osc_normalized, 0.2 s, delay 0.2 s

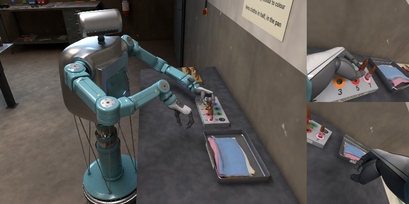R 571 -115 122, 7 0 -100, 100 0 7, 20, tips 15 29 124, 21 64 125, 4 64 125. L 642 158 84, 38 -82 -42, -91 -42 0, 3, tips 16 -34 124, 17 -59 126, 7 -45 62. Base. Camera 825 -1049 846, -35 78 -52, 92 39 -3

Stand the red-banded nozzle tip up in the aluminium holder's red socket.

[0.000, 0.000, 0.000, 0.000, 0.000, 0.000, 0.57, 0.000, 0.000, 0.000, 0.000, 0.000, 0.000, 0.000, 0.000, 0.000, 0.001, -0.002, -0.029, 0.011, 0.032, 0.000, 1.00, 0.000, 0.000, 0.000, 0.000, 0.000, 0.000, 0.000, 0.000, 0.000, 0.000, 0.000, 0.000]
